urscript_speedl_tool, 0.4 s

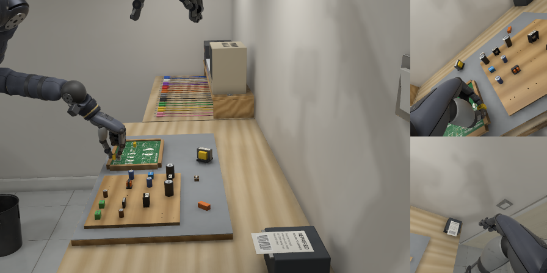R -72 57 813, 0 100 0, 96 0 -27, 96, tips 15 -12 123, 21 106 124, 4 106 125, -13 107 122, -28 104 102. L -290 505 1259, 0 100 0, -100 0 -6, 0, tips 15 -38 124, 16 -57 125, 7 -44 68, -10 -40 60, -21 -40 54. Camera 585, -1 34 94, 100 2 0

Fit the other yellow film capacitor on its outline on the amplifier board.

speedl(in_tool([0.000, 0.000, 0.000, 0.00, 0.00, 0.00]), a=5) # right
rq_move(0) # right
set_thumb([0.000, 0.000, 0.000]) # right
set_index([0.000, 0.000, 0.000]) # right
set_middle([0.000, 0.000, 0.000]) # right
set_ring([0.000, 0.000, 0.000]) # right
set_little([0.000, 0.000, 0.000]) # right
speedl(in_tool([-0.234, -0.005, 0.017, 0.00, 0.00, 0.02]), a=5) # left
rq_move(255) # left
set_thumb([0.000, 0.000, 0.000]) # left
set_index([0.000, 0.000, 0.000]) # left
set_middle([0.000, 0.000, 0.000]) # left
set_ring([0.000, 0.000, 0.000]) # left
set_little([0.000, 0.000, 0.000]) # left
